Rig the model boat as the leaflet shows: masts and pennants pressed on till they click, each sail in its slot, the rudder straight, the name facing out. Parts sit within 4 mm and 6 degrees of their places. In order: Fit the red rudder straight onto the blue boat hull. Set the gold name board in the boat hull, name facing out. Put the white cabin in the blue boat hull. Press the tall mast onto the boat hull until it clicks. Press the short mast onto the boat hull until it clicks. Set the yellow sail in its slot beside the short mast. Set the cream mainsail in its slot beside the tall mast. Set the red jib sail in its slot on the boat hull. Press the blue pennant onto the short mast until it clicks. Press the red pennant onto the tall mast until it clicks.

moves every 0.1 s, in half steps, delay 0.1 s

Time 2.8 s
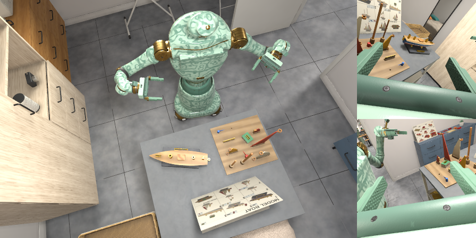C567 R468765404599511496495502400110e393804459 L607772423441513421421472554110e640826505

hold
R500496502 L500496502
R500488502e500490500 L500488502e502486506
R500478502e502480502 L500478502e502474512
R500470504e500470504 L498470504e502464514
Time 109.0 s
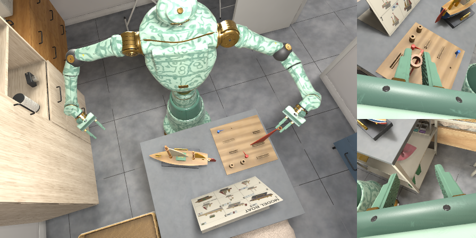C567 R368806353560562448435499424062e357726433 L622789350436558450438499579018e627740440

L408466514500506502500e511474536
L400466512500506502500
L396468508500508502500
L396470502500508502500
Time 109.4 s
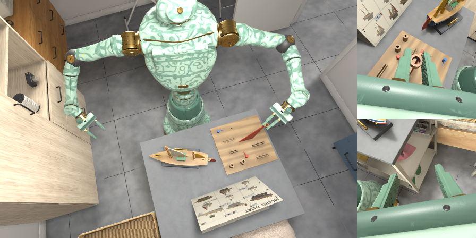C567 R368806354560562448435499424062e357726433 L602782352434559453442499581018e630734448

L396474496500508502500
L396478490500508500500
L396480486500506500500
L396482482498506502500
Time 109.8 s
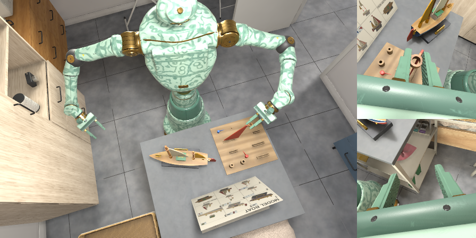C567 R368806353559562448435499424062e357726433 L579777351431559457446499584018e630734446

L396482480498508502500
L396482480500508500500
L396482480500506500500
L396482480500506500500
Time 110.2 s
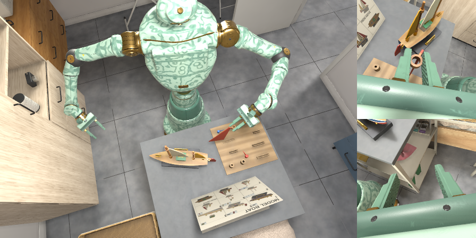C567 R368806353559562448435499424062e357726433 L556773347429558461451499587018e626743436

L396482482500508500500
L396482482498508500500
L396482482498506502500
L398482482500506502500
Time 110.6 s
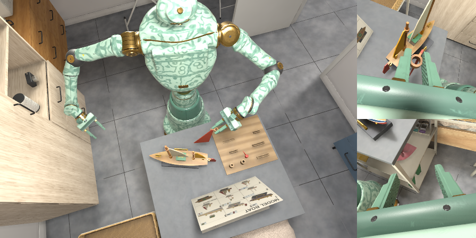C567 R368806353559562448435499424062e357726433 L533769343427558465456499590018e617751421

L398484482500506500500e434524427
L396484482500506500500
L396482482500506500500
L398482482500506500500
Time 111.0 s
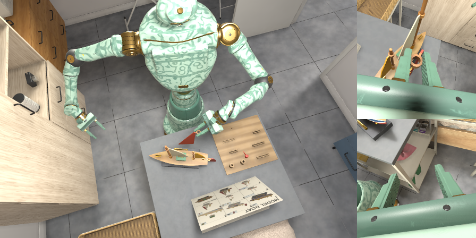C567 R368806353559562448435499424062e357726433 L510766339425558469461499592018e603756405

L398482482500506500500
L398484482500508502500
L398484480500508502500
L403488476500506500500
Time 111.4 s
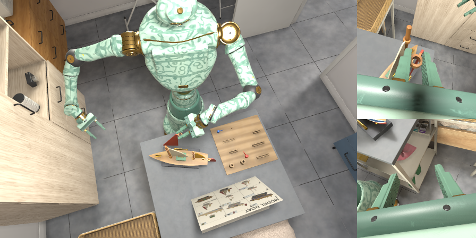C567 R368806353559562448435499424062e357726433 L487762335423558473466498594018e586755391

L421502464498504500500
L443514451
L471522451
L491522458500500500500
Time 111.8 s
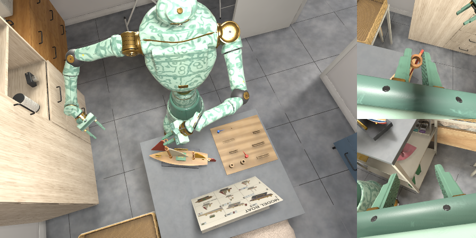C567 R368806353559562448435499424062e357726433 L471763326422558475469499595018e570752383

L501514474
hold
hold
hold
L500506502
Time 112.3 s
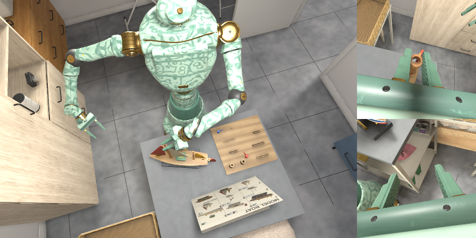C567 R368806353560562448435499424062e357726433 L471766322422558475469499595018e566751382

L500510504
L500510504
L502508502
L502508500
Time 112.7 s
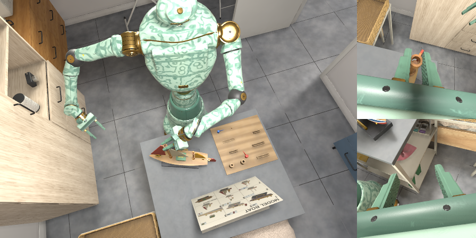C567 R368806353560562448435499424062e357726433 L471767322422558475469499595018e566752382

L500508500
hold
hold
L500500500
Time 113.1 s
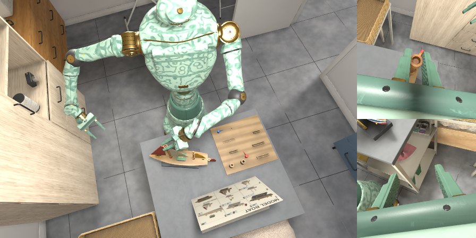C567 R368806353560562448435499424062e357726433 L471769322422558475469499595018e566753383

hold
L500502500
L500514500498500500500e496512508
L500526500e494518510
L500528502500502500500
L500524502
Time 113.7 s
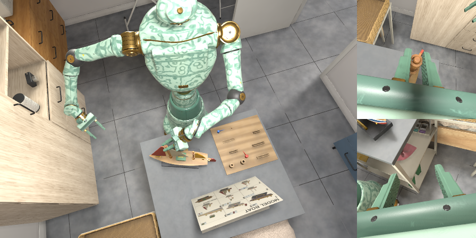C567 R368806353560562448435499424062e357726433 L471772322422558475469500595018e566755384

L500520500
L500516500
L500514500
L500512500
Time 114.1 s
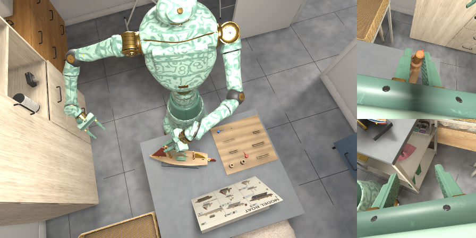C567 R368806353560562448435499424062e357726433 L471777322422558476470499595018e565757385

hold
L502504500
hold
hold
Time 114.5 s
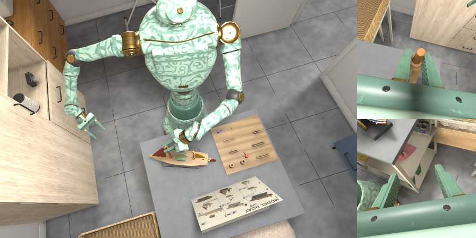C567 R368806353560562448435499424062e357726433 L471778322422557476470499595018e565758386

L500500500500500500500
hold
hold
hold
L500500500500500500515
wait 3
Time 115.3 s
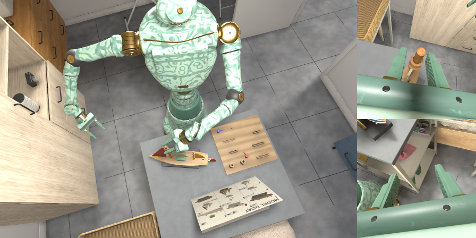C567 R368806353560562448435499424062e357726433 L471778322422557476470499595033e565758386

hold
L514490506
L530480511
L544476517
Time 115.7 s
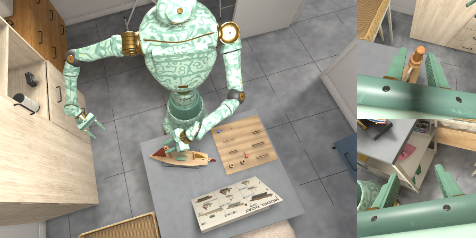C567 R368806353560562448435499424062e357726433 L473777323422557476470499595033e566758386

L554480521
L559504527500498498500
L561534535502496498500
L565554539502496498500
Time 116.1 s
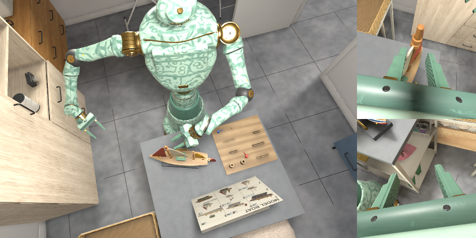C567 R368806353560562448435499424062e357726433 L485776328423558474468500595033e577758389

L569562540
L571564542500496498500
L571566544502496498497
L571566544502496498500
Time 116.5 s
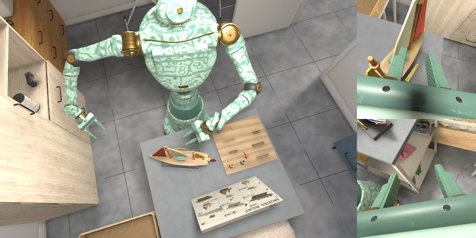C567 R368806353560562448435499424062e357726433 L500789337424559472465500594033e591764402

L571566542500496498500
L569566542500496498500e542512569
L569566542502496498500
L571564542502496500500
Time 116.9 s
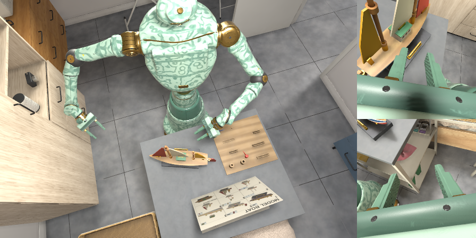C567 R368806353560562448435499424062e357726433 L516804347426560470462500593030e602767417

L571564542502496500497
L571566542502494498500
L571566542
L571566542500496498500
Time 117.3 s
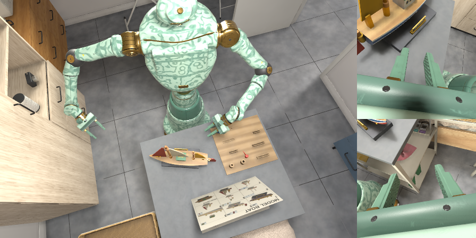C567 R368806353560562448435499424062e357726433 L531818357428561468459499591027e609766431

L571566540500494498500
L569564540
L565560539502496498500
L553550533
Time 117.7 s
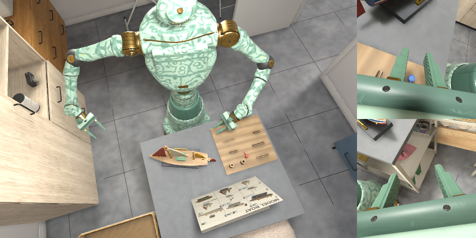C567 R368806353560562448435499424062e357726433 L547832366429562466456499590027e613765441

L539536523500498498500
L520520514500498498500
hold
L500500500
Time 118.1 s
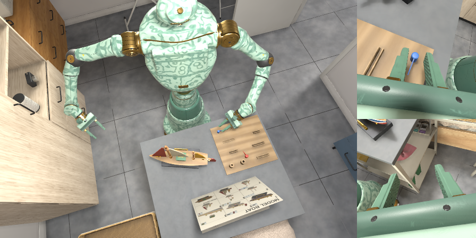C567 R368806353560562448435499424062e357726433 L554838370431563465454499589027e614765446

hold
L500500500
L494512500
L484526498500502500500
L482534494
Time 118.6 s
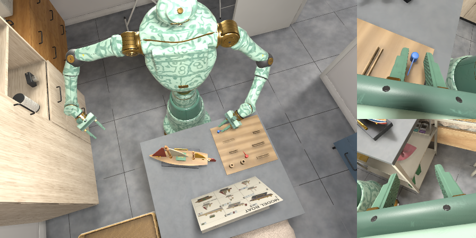C567 R368806353560562448435499424062e357726433 L553840370431563465455499589027e613765446

L484536492
L486534492
L486532494
L490522496
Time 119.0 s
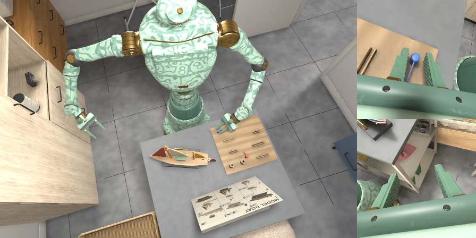C567 R368806353560562448435499424062e357726433 L549848369430563466455499589027e607771444

hold
hold
L500500500500500500472
L500500500
